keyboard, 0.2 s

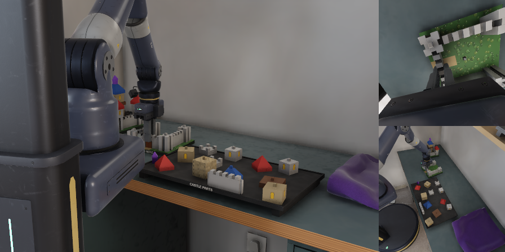R -128 419 1471, 0 100 0, 47 0 88, 13. Base. Camera 1202, 0 25 97, 100 -1 0

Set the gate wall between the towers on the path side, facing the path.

> f1 z15
